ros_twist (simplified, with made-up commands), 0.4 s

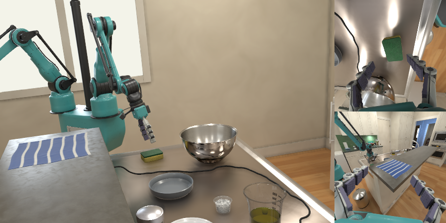R 556 -64 379, -6 98 -17, 98 3 -22, 116. L 216 621 100, -6 25 -97, -57 -80 -18, 93. Camera 1431 1574 639, -79 -55 -26, -55 83 -9

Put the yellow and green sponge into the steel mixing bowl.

right_twist: {linear: {x: 0.001, y: 0.001, z: 0.000}, angular: {x: 0.00, y: 0.00, z: 0.00}}
right_gripper: {position: 0.116}
left_twist: {linear: {x: -0.001, y: -0.001, z: -0.002}, angular: {x: 0.00, y: 0.00, z: 0.00}}
left_gripper: {position: 0.093}
